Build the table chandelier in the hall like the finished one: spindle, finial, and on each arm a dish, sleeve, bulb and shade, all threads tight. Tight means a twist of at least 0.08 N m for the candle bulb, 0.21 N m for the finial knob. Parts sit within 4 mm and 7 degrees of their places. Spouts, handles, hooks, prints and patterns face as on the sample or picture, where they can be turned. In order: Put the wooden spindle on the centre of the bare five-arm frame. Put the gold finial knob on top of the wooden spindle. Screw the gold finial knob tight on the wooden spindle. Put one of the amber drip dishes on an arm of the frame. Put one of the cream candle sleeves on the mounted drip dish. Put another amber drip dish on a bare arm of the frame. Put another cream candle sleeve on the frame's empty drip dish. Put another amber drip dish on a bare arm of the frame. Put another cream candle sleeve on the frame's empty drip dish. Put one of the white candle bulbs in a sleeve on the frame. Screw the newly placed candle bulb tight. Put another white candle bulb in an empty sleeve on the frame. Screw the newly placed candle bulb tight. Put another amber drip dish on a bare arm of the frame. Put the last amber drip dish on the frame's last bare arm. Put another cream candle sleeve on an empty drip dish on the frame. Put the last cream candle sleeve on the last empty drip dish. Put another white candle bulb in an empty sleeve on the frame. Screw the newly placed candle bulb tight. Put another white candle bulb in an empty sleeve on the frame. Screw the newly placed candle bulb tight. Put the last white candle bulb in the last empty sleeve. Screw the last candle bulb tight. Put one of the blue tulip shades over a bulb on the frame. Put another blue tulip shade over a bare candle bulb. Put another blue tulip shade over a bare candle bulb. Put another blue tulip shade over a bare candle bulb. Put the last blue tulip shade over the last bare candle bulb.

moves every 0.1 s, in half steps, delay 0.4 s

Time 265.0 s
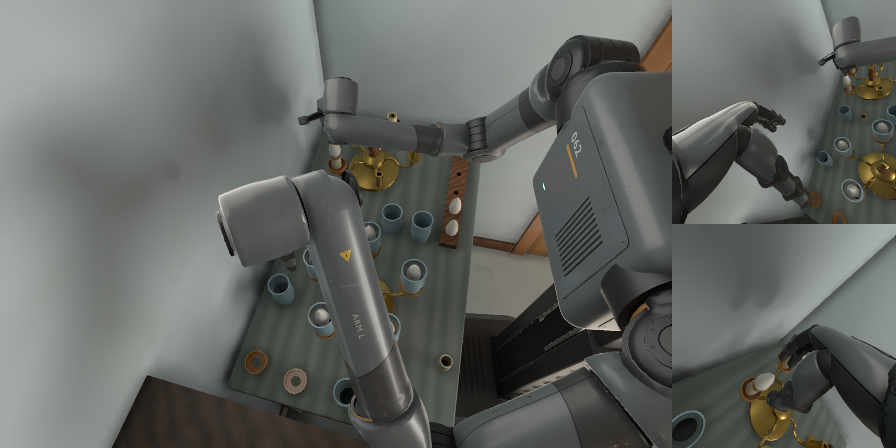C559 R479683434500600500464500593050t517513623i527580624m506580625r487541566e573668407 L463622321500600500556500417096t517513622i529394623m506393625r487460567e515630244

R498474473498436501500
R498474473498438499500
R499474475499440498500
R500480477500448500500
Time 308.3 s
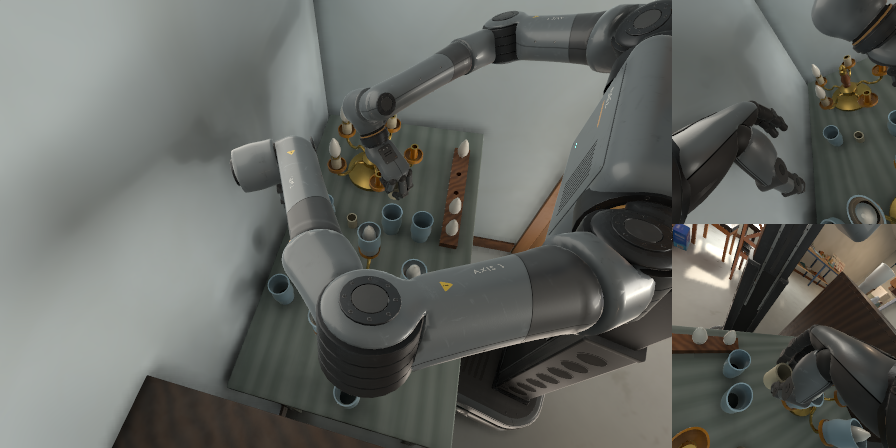C559 R516694402500600499561499421023t517527623i525567624m506564624r486542556e581632446 L456662373500600500520500402076t516500624i528407625m506407625r487460567e499586274

R495534524
R498524507
R499516502t501512497i499493498
R500508500t501510498i500494499m500496499
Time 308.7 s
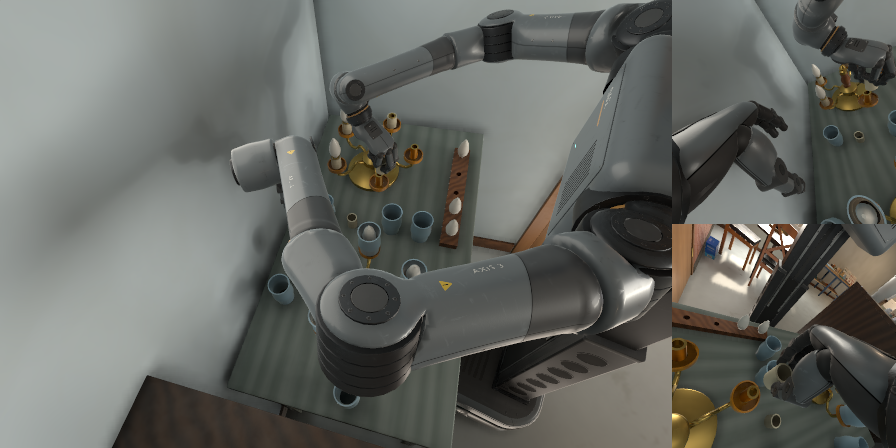C559 R512700419500600499568499426023t517527623i525567625m506564624r486542556e576631443 L456662373500600500520500402076t516500624i528407625m506407625r487460567e499586274

hold
Rm500495498
hold
hold
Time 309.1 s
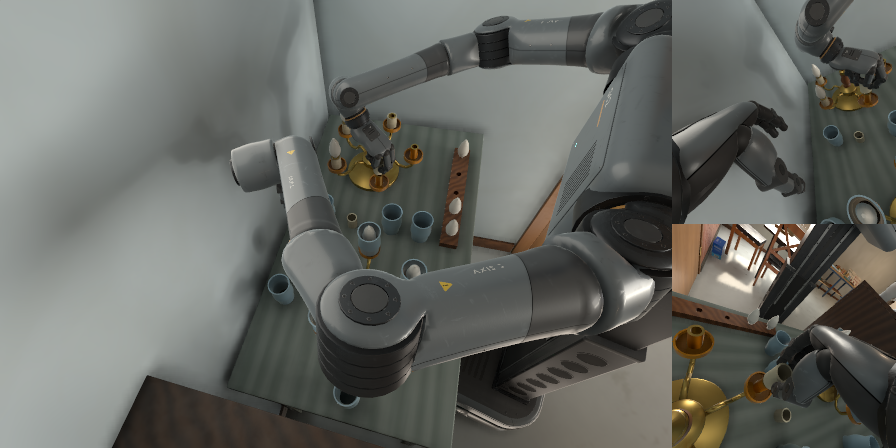C559 R511705421500600500568500427023t516527623i525567625m506564624r486542556e575632441 L456662373500600500520500402076t516500624i528407625m506407625r487460567e499586274

R501504498499500498500
R501508498
R499510498499500498500
R500510500
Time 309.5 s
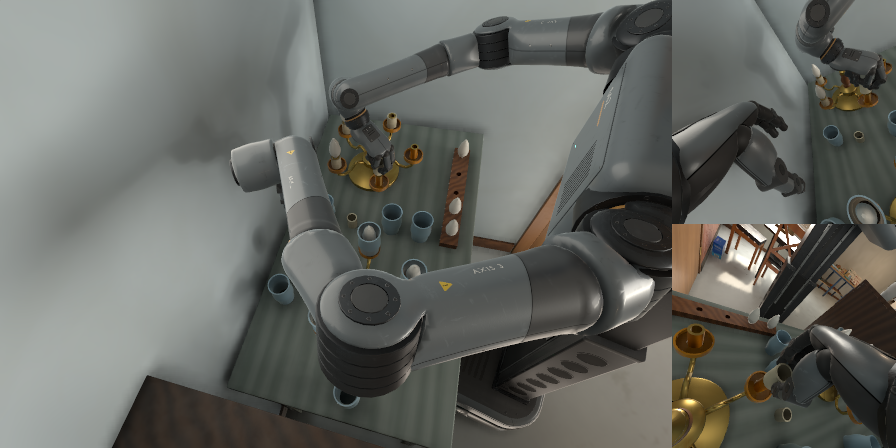C559 R511705421500600500568500427023t516526623i525567625m506564624r486542556e575632442 L456662373500600500520500402076t516500624i528407625m506407625r487460567e499586274

R500510500
R502512499
R502510499
R500508500
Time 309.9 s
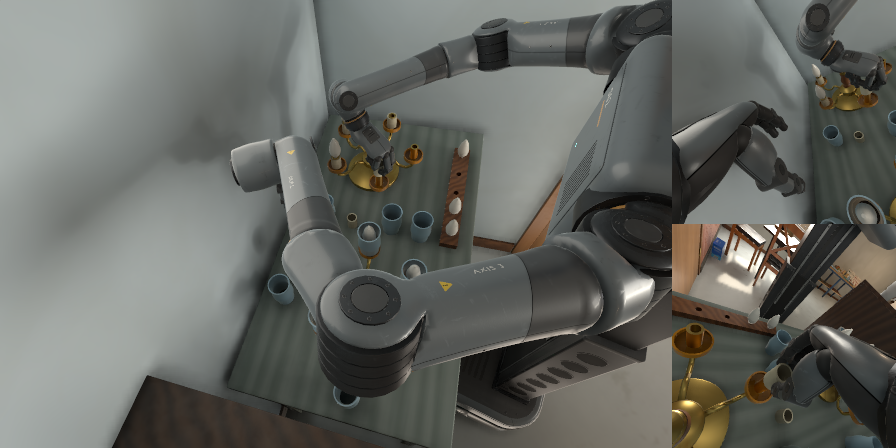C559 R511707421501600499568499427023t516526623i525567625m506564624r486542556e574633440 L456662373500600500520500402076t516500624i528407625m506407625r487460567e499586274

hold
hold
hold
R500518500
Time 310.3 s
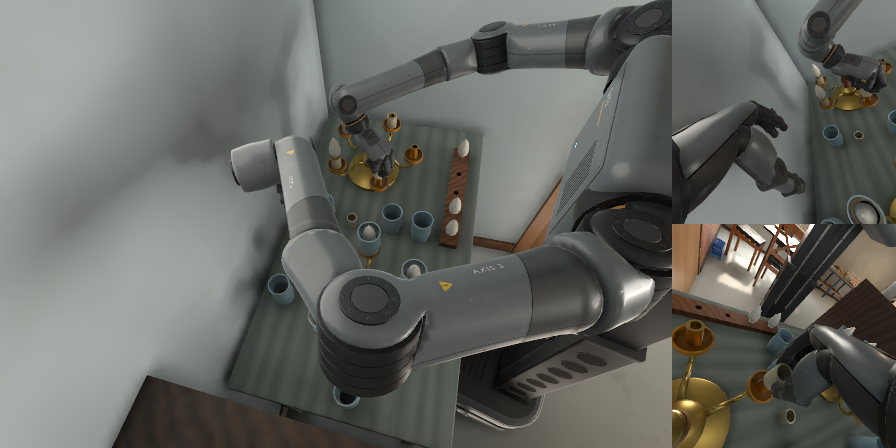C559 R511709421501600499568499427023t516526623i525567625m506564624r486542556e574634439 L456662373500600500520500402076t516500624i528407625m506407625r487460567e499586274

R500536500
R502538499t502510497e490506486
R500528500
R500518500
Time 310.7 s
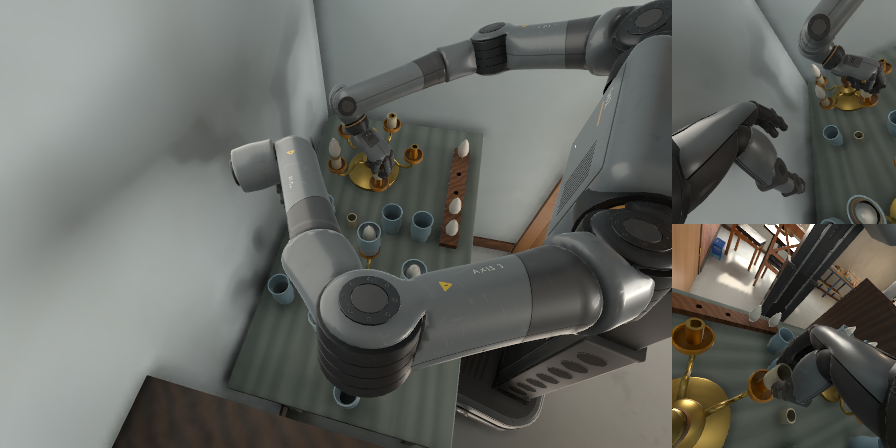C559 R511711421501600499568499427023t516526623i525567625m506564624r486542556e573635438 L456662373500600500520500402076t516500624i528407625m506407625r487460567e499586274

R500512500
hold
hold
hold
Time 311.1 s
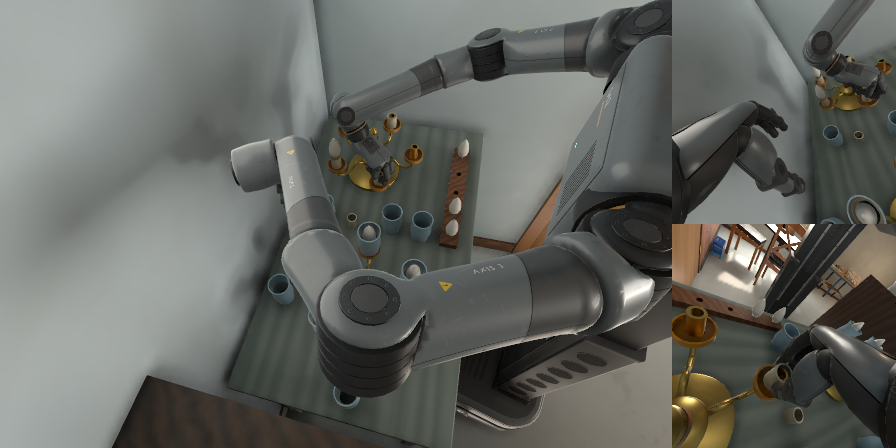C559 R511717421501600499568499427023t517526623i525567625m506564624r486542556e571636435 L456662373500600500520500402076t516500624i528407625m506407625r487460567e499586274

R500498500t501508499i500495499m500497499
R499494498t500503500i500498500m500499500
R501488498t500499500i500501500m500501500
R500480500i500501500m500501500
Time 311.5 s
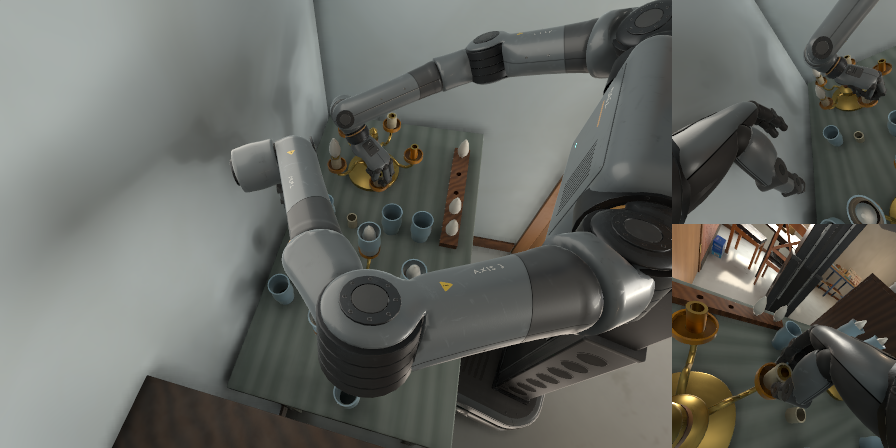C559 R511718421501600499568499427023t517526623i525567625m506564624r486542556e571636435 L456662373500600500520500402076t516500624i528407625m506407625r487460567e499586274

R497466497500506500500t500498500i500502500m500502500
R491454490500514500500t500498500i500503500m500503500
R480464481500534500500t500494500i501506500m500507500r500499502
R468486470500552500500t500491500i501509500m500511500r500499505
